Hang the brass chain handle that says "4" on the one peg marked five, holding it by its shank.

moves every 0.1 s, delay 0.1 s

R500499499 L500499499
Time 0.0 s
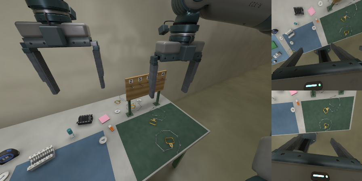C532 R531549323500600500597500526128e614498316 L454540315500600500597500526128e382489274

B501500496
L500499498 B505498485
B511496470
R501500500 B517494456
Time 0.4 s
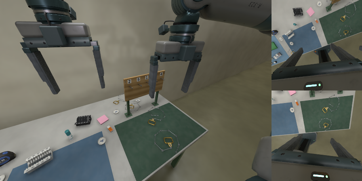C532 R531549323500600500597500526128e614498317 L454540315500600500597500526128e383489275

B521493444
B524491434
B526490427
B527489424
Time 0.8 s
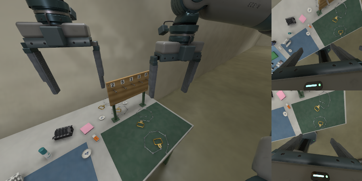C532 R531549323500600500597500526128e614498316 L454540315500600500597500526128e382489274

B527489424
B525490428
B523491435
B519492445
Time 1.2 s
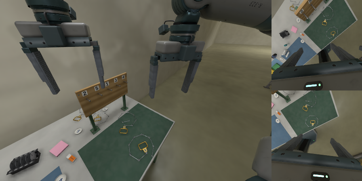C532 R531549323500600500597500526128e613498315 L454540315500600500597500526128e382489274

B515494457
B510497471
L498499497 B505499486
hold
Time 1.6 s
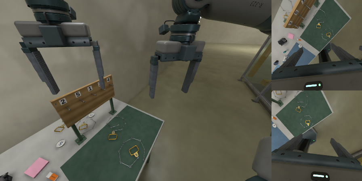C532 R531549322500600500597501526128e613498315 L454540315500600500597500526128e381489273

hold
hold
hold
hold
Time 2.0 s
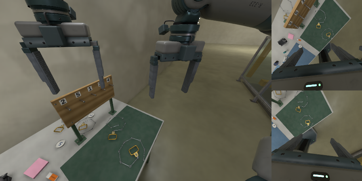C532 R531549323500600500597500526128e614498316 L454540315500600500597500526128e382489275

L492500493500496500500
L481500485500491500500
L467502476500484500500
L456504472500479500500e465506463
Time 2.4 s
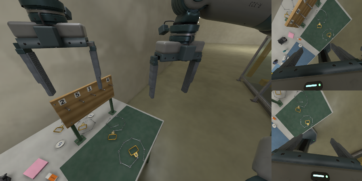C532 R531549323500600500597500526128e613498316 L450540312500600500594500533128e378489270

L450506471500475500500e461509458
L447508474500474500500e461512457
L446510477500474500500e462516459
L446512481500474500500e464519461
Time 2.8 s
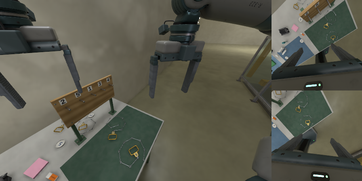C532 R531549323500600500597500526128e614498316 L434543304500600500582500557128e366493257

L445514486500473500500e467522464
L445515489500473500500e469524467
L445517493499474501500e472525470
L446519496499474501500e474526473
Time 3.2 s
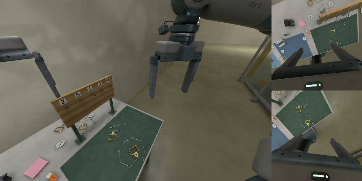C532 R531549323500600500597500526128e614498316 L417547301501600500562499579128e355500245

L446521500500474501500e477526476
L447522503500474501500e478527478
L447524506500474501500e481526481
L448526509500474501500
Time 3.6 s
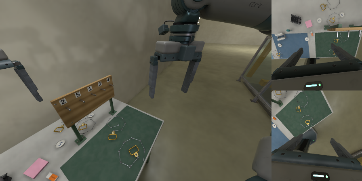C532 R531549323500600500597500526128e614498316 L400554302500600500537500593128e348508238

L449528513500474501500
L450529516500473501500
L452531518500473501500
L453533520501473501500
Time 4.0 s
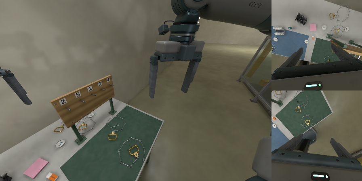C532 R531549323500600500597500526128e614498316 L384564306500600499509501600128e344516235

L455535523501474501500e493517501
L457536525501474501500e495514505
L459538528501474501500e497512510
L461540530501474501500e498513514
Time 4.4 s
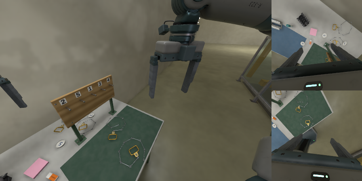C532 R531549323500600500597500526128e614498316 L370575314500600499480501598128e342522235

L463542533501474501500e500512519
L466543534501474501500e502511524
L469544536501474501500e503511528
L471546538501474501500e505511532
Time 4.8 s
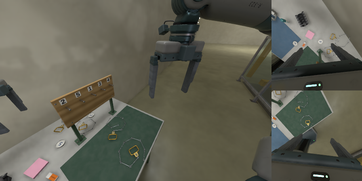C532 R531549323500600500597500526128e614498316 L359589325500600499453501588128e342525241

L475548539501474500500
L477550541501474500500
L481551542501474501500
L484553544501474501500
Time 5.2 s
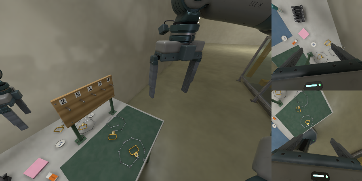C532 R531549323500600500597500526128e614498316 L350604337501600499430501571128e344530253

L489555545501474501500
L493557546501474501500e519524552
L497558546501474501500e522528553
L501559546501474501500e526531555
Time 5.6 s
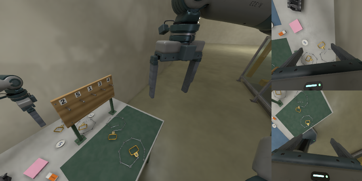C532 R531549323500600500597500526128e614498316 L347623351500600499413501548128e349537268

L505560546502474501500e529535556
L509559545502475501500e532538554
L511551540502479501500e531538548
L511541531502484501500
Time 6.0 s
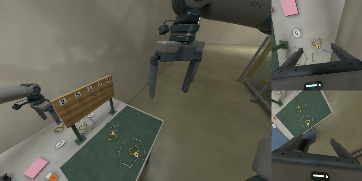C532 R531549323500600500597500526128e614498316 L348641364500600499403501523128e358548284

L509525520501490500500
hold
L503503504501498500500
hold
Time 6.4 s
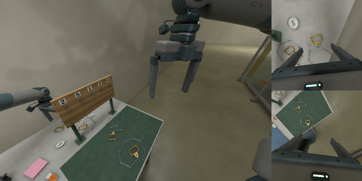C532 R531549323500600500597500526128e614498315 L350648369500600499401500514128e362553289

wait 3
L501499499
hold
L502498498
hold
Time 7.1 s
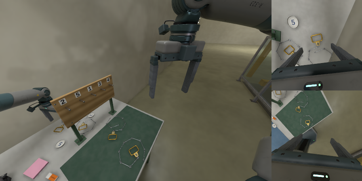C532 R531549323500600500597500526128e614498316 L350648370500600500401500514128e362553289

hold
hold
hold
L499508499500498500460
L497517500500497500460
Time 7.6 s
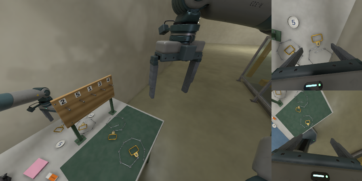C532 R531549323500600500597500526128e614498316 L350648370500600500401500514128e362553289

L495526500500495500460
L495529501501495500460
L496528501501496500460
L498526499500498501483
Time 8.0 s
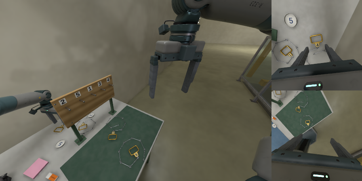C532 R531549323500600500597500526128e614498316 L349656370500600500400500509048e363559291

L499520499500499501500
L501514499
L501508499
hold
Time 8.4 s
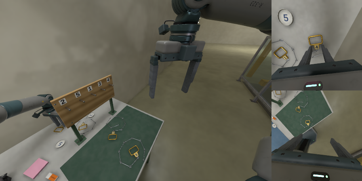C532 R531549323500600500597500526128e614498316 L348662370500600500400500508042e365563292

hold
hold
L500499499500500500460
L500499499500500500460
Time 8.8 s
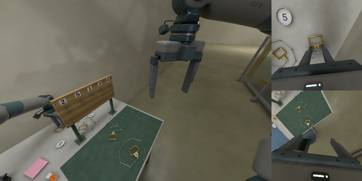C532 R531549323500600500597500526128e614498316 L348663370500600500400500508034e365564292

L500499499500500500466
hold
L501497498
L501490497
L501478495
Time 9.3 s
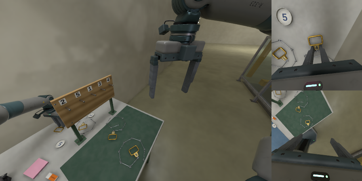C532 R531549323500600500597500526128e614498315 L348662370500600500400500508024e364563292

L501461493499503502500
L501447491498506504500
L501435489496509507500
L501427488495512509500
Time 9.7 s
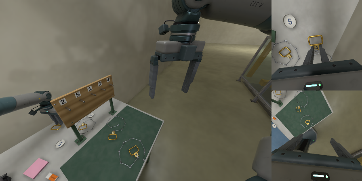C532 R531549323500600500597500526128e614498316 L348649368496600499401496513024e361553289

L501423488494513511500e500457494
L500422487494514511500e501458493
L500421488494514512500e505457495
L500421487494514511500
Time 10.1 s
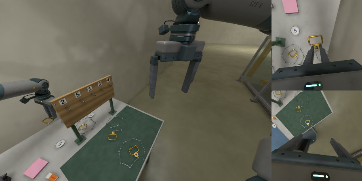C532 R531549323500600500597500526128e614498316 L348622364482598494406485530024e360538285

L500421487494514512500
L501421487493514512500
L501421488493515512500
L501421488493515512500
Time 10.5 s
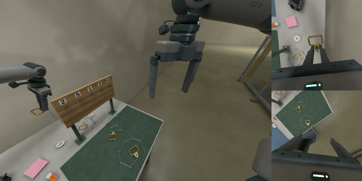C532 R531549323500600500597500526128e614498316 L348601361470595492413476543024e362525282

L501421488494514511500e516458494
L501421488494514511500
L501420488494514511500
L502420487494514512500
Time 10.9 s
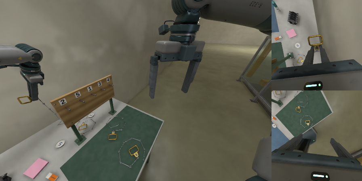C532 R531549323500600500597500526128e614498316 L348576358458590492424470558024e366511278

L503421486494514512500
L506422484494514512500
L510424480494514512500
L516427474494514512500e516462478
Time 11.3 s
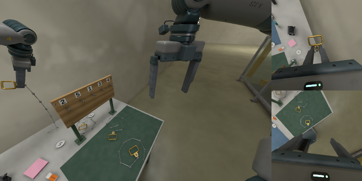C532 R531549323500600500597500526128e614498316 L350549353444583495441465572024e371500273

L522433467494514512500e517459472
L529439461494514511500e516459467
L536448456494514511500e514463465
L541458452494514511500e511468465
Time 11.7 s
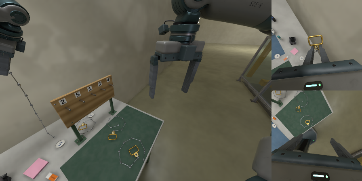C532 R531549323500600500597500526128e614498316 L357532343435576499456463581024e375487262

L545469449494514511500e509473465
L548477447494513511500e509476467
L550484446494513511500e511478470
L552489446494513511500e513479473
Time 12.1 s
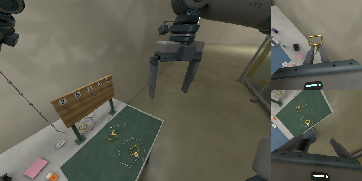C532 R531549323500600500597500526128e614498316 L372524327426567506474463589024e377478251

L553494446493513510500e516479476
L555497447493513510500e521479480
L557503451493513510500e527478486
L559510456494513510500e533477494
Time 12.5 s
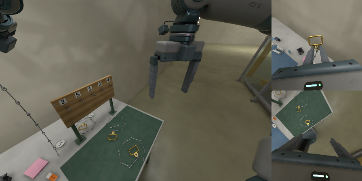C532 R531549323500600500597500526128e614498316 L391522310419557515495468595024e383471243

L560521467494513510500e541478508
L560532479494513510500e549480523
L556543495494513510500e555487540
L550551509494514510500e558495555
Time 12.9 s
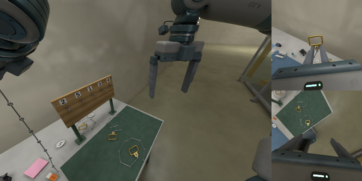C532 R531549323500600500597500526128e613498317 L407530304416549523510473596024e397465247

L543557522494514510500e557505566
L536559530494514510500e555514571
L531560535494514510500e558519568
L527559538494515510500e558525566
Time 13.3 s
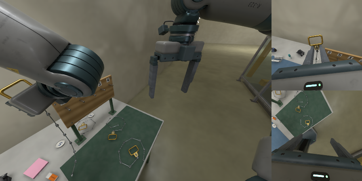C532 R531549323500600500597500526128e613498316 L420550314414539533529483594024e416467268

L526559539494515510500e555532565
L526558540494515510500e551540564
L525559540494515510500e548547562
L525559541495515510500e546551558
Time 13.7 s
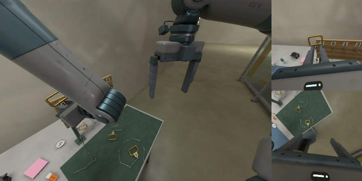C532 R531550323500600500597500526128e613498316 L428567325416533543543492590024e433478288

L525560541496512509500e543554553
L525558540497509506500e538555546
L521550534
L516539526
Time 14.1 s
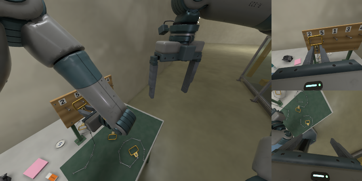C532 R531549323500600500597500526128e613498316 L435585338418528550552500585024e446494303

L509524516500502500500
L504512507
hold
hold
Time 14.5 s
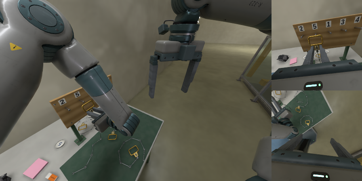C532 R530549323500600500597500526128e613498316 L438591342419528552554500584024e449500307

hold
hold
hold
hold
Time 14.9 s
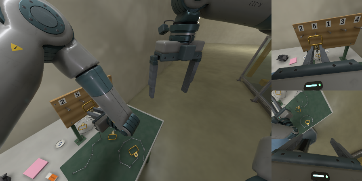C532 R530549323500600500597500526128e613498316 L438591342419528552554500584024e449500307

L498499499
L498499498
hold
hold
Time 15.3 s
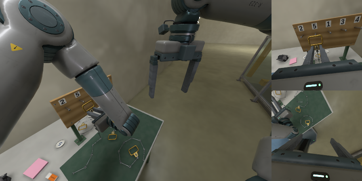C532 R530549323500600500597500526128e613498316 L438591342419528552554500584024e448500307

hold
L499499499
hold
hold
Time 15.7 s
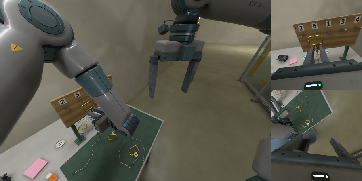C532 R530549323500600500597500526128e613498316 L437591342419528552554500584024e448500307

hold
hold
hold
hold
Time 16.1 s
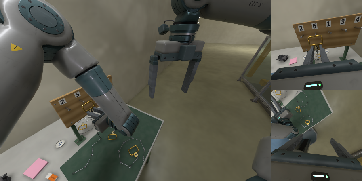C532 R530549323500600500597500526128e613498316 L437591342419528552554500584024e448500307

hold
hold
hold
hold
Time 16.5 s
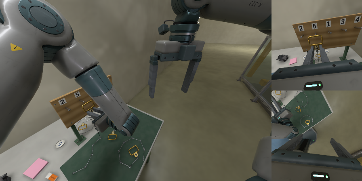C532 R530549323500600500597500526128e613498316 L437591342419528552554500584024e448500307

hold
hold
hold
L490498505
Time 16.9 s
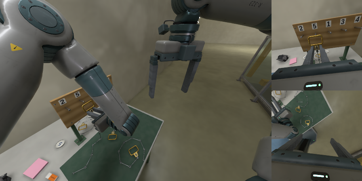C532 R530549323500600500597500526128e613498316 L437591342419528552554500584024e448500307

L481498512
L470499519
L464500522
L466502520
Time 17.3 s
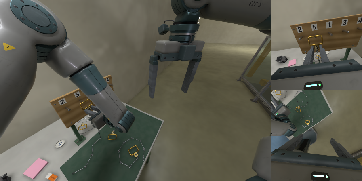C532 R530549323500600500597500526128e613498316 L430591347419528551553500585024e442500307

L472504516
L482506510
L489506505
hold
